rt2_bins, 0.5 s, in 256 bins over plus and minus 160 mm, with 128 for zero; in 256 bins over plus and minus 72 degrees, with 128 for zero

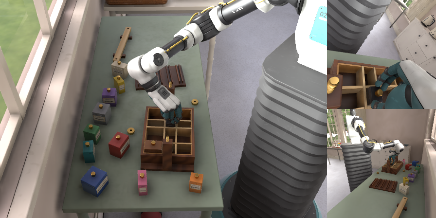R 324 -360 92, -1 6 -100, -11 99 6, 26, tips 15 24 124, 24 65 126, 7 65 125, -10 41 63, -21 39 58. Base. Camera 1028 226 1030, -54 -47 -70, -66 75 0

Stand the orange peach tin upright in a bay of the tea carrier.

0 128 132 142 128 128 127 197 128 130 128 128 128 128 128 128 128 128 127 129 128 128 129 128 128 128
